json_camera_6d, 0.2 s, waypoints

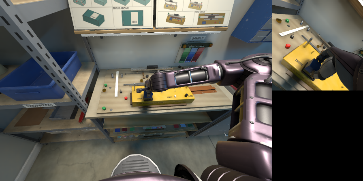R 66 14 534, 0 66 75, -10 -75 66, 26, tips 13 18 104, 18 57 105, 3 57 105, -10 56 102, -23 53 92. Base. Camera 543, 0 -66 -75
{"arm": {"position": [0.066, 0.014, 0.534], "rotation": [-0.995, 0.076, -0.064, -0.099, -0.748, 0.656], "gripper": 0.026, "thumb": [0.013, 0.018, 0.104], "index": [0.018, 0.057, 0.105], "middle": [0.003, 0.057, 0.105], "ring": [-0.010, 0.056, 0.102], "little": [-0.023, 0.053, 0.092]}, "base": [0.000, 0.000, 0.000]}

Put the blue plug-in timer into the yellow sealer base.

{"arm": {"position": [0.068, 0.017, 0.539], "rotation": [-0.995, 0.076, -0.063, -0.099, -0.748, 0.656], "gripper": 0.012, "thumb": [0.013, 0.026, 0.103], "index": [0.018, 0.054, 0.105], "middle": [0.003, 0.056, 0.104], "ring": [-0.011, 0.054, 0.102], "little": [-0.023, 0.053, 0.092]}, "base": [0.000, 0.000, 0.000]}
